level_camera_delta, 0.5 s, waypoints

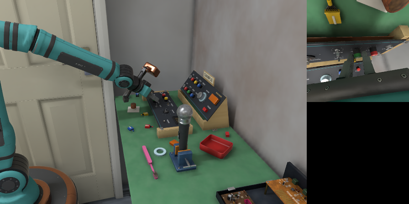R 0 505 1081, 60 68 42, -57 -1 82, 22. Camera 571, 0 44 90, 100 1 0

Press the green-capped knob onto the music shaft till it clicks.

R499482499
